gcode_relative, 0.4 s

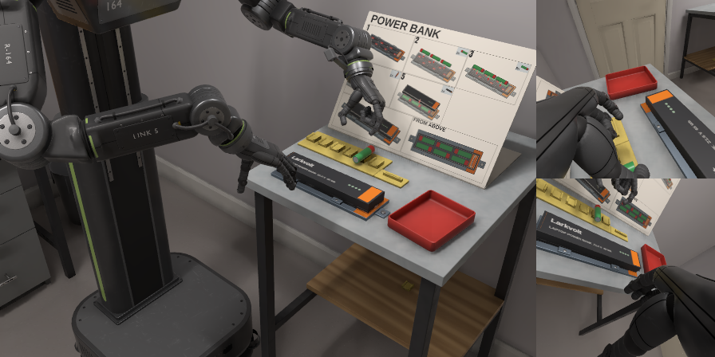R 442 -3 101, 0 0 -100, 53 85 0, 78, tips 12 -6 105, 18 84 105, 3 85 105, -10 85 102, -24 84 88. L 448 286 101, 1 -52 -86, -100 -1 0, 40, tips 13 -4 97, 13 -75 98, 5 -36 63, -8 -34 56, -18 -32 50. Base. Camera 1063 -642 708, -57 60 -56, 73 68 -2

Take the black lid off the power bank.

T1 G91 G1 X6.1 Y83.3 Z-7.3 A0.0 B0.3 C15.1 S78.0
T2 G91 G1 X-0.7 Y1.3 Z-0.6 A0.0 B0.0 C0.0 S40.0
